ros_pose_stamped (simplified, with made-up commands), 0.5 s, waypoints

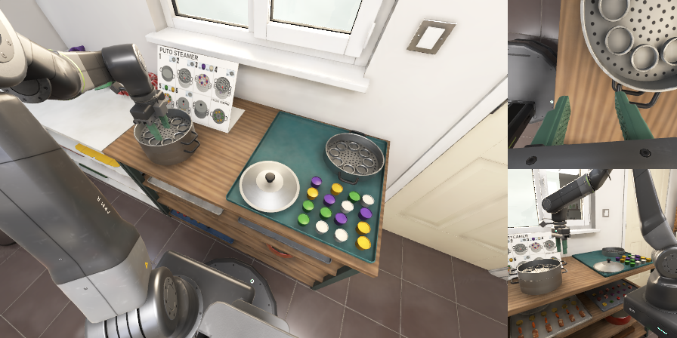R 322 -425 986, 0 -1 -100, 16 -99 1, 48. Base. Camera -143 -70 1446, 21 -55 -81, -93 -36 0
pose: {position: {x: 0.3224, y: -0.4246, z: 0.9858}, orientation: {x: 0.997, y: 0.082, z: -0.001, w: 0.005}}
gripper: {position: 0.0476}
base: {forward: 0.0000, left: 0.0000, turn_left: 0.000}

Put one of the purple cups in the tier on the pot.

pose: {position: {x: 0.1317, y: -0.4665, z: 0.9450}, orientation: {x: 0.977, y: -0.212, z: -0.003, w: 0.002}}
gripper: {position: 0.0543}
base: {forward: 0.0001, left: 0.0000, turn_left: 0.000}
